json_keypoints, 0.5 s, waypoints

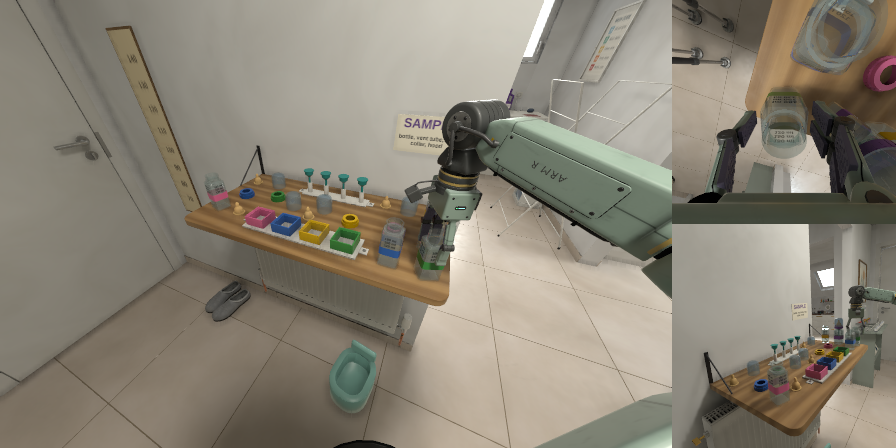R 661 -72 88, 0 0 -100, 97 26 0, 69. Base. Camera 241 26 405, 79 24 -57, 29 -96 0
{"arm": {"points": [660.7, -72.0, 207.9, 617.7, -83.6, 87.9, 703.7, -60.4, 87.9]}, "base": [0.0, 0.0, 0.000]}

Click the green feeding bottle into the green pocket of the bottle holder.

{"arm": {"points": [660.4, -72.1, 208.2, 632.0, -79.7, 88.2, 689.1, -64.3, 88.3]}}
